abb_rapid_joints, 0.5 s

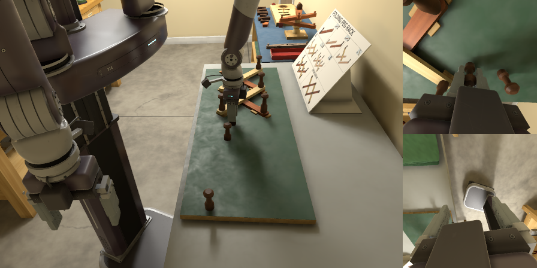R joints 40 22 36 117 0 5 22, 270 -363 227, 0 0 -100, -88 -47 0, 94. L joints 13 56 38 99 0 -14 -1, 312 247 58, 0 0 -100, 21 -98 0, 25. Torso joints 950. Base. Camera 608 -536 633, -38 69 -61, 90 43 -7
T_ROB_R: MoveAbsJ [39.9,21.5,35.9,117.1,0.1,5.3,21.8], vmax, fine, tool0;
T_ROB_R: g_MoveTo 94.0;
T_ROB_L: MoveAbsJ [13.1,56.4,38.3,98.9,0.3,-13.6,-1.5], vmax, fine, tool0;
T_ROB_L: g_MoveTo 25.1;
Set_torso [950.0];
Set_base [0.0,0.0,0.0];

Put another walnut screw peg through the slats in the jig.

T_ROB_R: MoveAbsJ [39.8,21.4,35.9,117.2,0.0,5.2,22.0], vmax, fine, tool0;
T_ROB_L: MoveAbsJ [17.9,43.6,37.8,108.7,0.8,-10.3,22.4], vmax, fine, tool0;
T_ROB_L: g_MoveTo 0.0;
